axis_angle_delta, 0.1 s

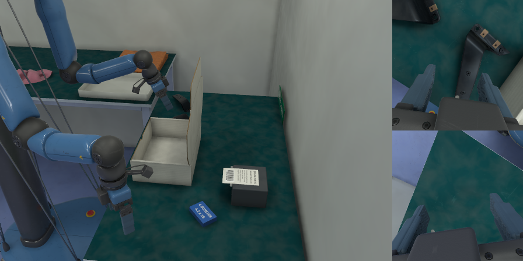R 487 -410 92, 2 0 -100, -62 78 -1, 94. L 498 236 99, 35 16 -92, 41 -91 0, 66. Base. Camera 761 -1043 802, -9 83 -55, 99 11 0

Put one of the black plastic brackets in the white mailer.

right position: -0.1 0.1 0.1; rotation: -0.72 -0.69 0.03 0.1
left position: -0.1 0.1 0.0; rotation: -0.71 -0.69 -0.11 0.1
base: 1.5 -0.7 -1.0
